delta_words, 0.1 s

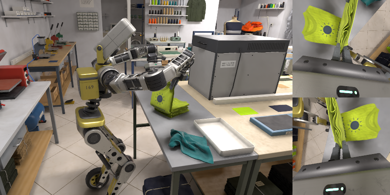R 162 390 1127, -30 93 23, 74 8 67, 8. L 72 389 1229, 20 92 -33, -74 -8 -66, 8. Base. Camera 1457, 1 38 93, 100 -2 0

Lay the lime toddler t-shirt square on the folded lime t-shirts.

R right 13 down 6 away 13 tipnear 1 tipleft 2 L right 13 down 7 away 13 tipnear 1 tipleft 1 B500500500
